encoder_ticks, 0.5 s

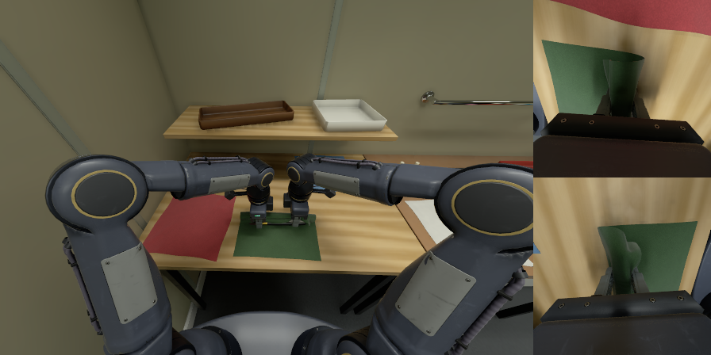R joints -15 24 12 102 -25 66 -50, 416 -98 31, 0 0 -100, -100 2 0, 31. L joints -25 32 9 97 -24 64 -45, 420 24 14, 0 1 -100, 100 -2 0, 30. Torso joints 309. Base. Head 0 42. Camera 56 0 549, 74 0 -67, 0 -100 0
1879,2318,2181,3212,1762,2796,1480,31,1759,2417,2147,3156,1772,2777,1539,30,309,0,0,2048,2047,2527

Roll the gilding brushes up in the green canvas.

1882,2326,2177,3226,1755,2773,1485,31,1759,2417,2147,3156,1773,2778,1539,28,309,0,0,2048,2047,2528
